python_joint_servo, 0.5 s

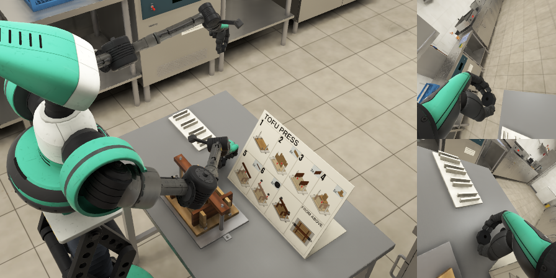R joints 54 7 -84 51 49 -34 20, 545 53 20, -1 1 -100, 81 58 -1, 36, tips 15 21 124, 24 72 125, 6 72 125, -10 40 66, -22 39 60. L joints 77 17 -44 37 21 -77 48, 710 304 329, 1 0 -100, -79 -61 0, 30, tips 15 -23 124, 24 -68 125, 6 -69 125, -10 -43 55, -22 -42 51. Torso joints 439. Base. Camera -219 -974 1409, 40 59 -70, 83 -56 1
right.servo_j([0.947, 0.123, -1.469, 0.894, 0.848, -0.588, 0.352])
right.gripper.move(0.036)
right.move_thumb(0.015, 0.021, 0.124)
right.move_index(0.024, 0.072, 0.125)
right.move_middle(0.006, 0.072, 0.125)
right.move_ring(-0.010, 0.040, 0.066)
right.move_little(-0.022, 0.039, 0.060)
left.servo_j([1.346, 0.293, -0.765, 0.641, 0.361, -1.342, 0.829])
left.gripper.move(0.030)
left.move_thumb(0.015, -0.023, 0.124)
left.move_index(0.024, -0.068, 0.125)
left.move_middle(0.006, -0.069, 0.125)
left.move_ring(-0.010, -0.043, 0.055)
left.move_little(-0.022, -0.042, 0.051)
torso.move(0.439)
base.move(0.000, 0.000, 0.000)

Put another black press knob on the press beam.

right.servo_j([0.947, 0.124, -1.469, 0.897, 0.846, -0.589, 0.354])
right.gripper.move(0.016)
right.move_thumb(0.016, 0.034, 0.122)
right.move_index(0.023, 0.066, 0.124)
right.move_middle(0.007, 0.065, 0.123)
right.move_ring(-0.010, 0.040, 0.064)
right.move_little(-0.021, 0.039, 0.058)
left.servo_j([1.231, 0.366, -0.759, 0.904, 0.348, -1.467, 0.933])
left.gripper.move(0.015)
left.move_thumb(0.015, -0.036, 0.122)
left.move_index(0.023, -0.062, 0.124)
left.move_middle(0.006, -0.062, 0.123)
